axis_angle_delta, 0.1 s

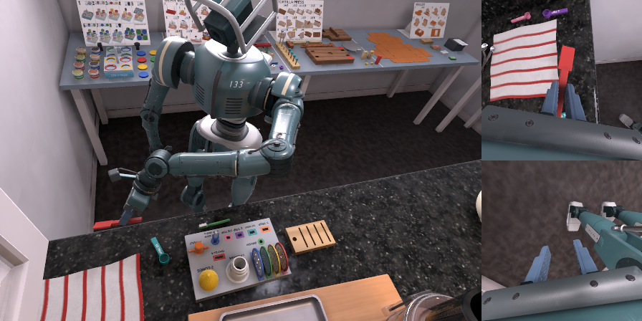R 3 -335 478, -8 26 -96, -21 94 28, 40. L 584 -58 1082, 49 -32 -81, -84 -42 -34, 13. Base. Camera 855 324 1814, -64 -18 -74, -39 91 12

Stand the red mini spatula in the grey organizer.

right position: 0.0 0.0 0.0
left position: -1.4 4.5 1.8; rotation: 0.85 -0.31 -0.43 16.3; gripper: 0.8
base: 0.0 0.0 0.0
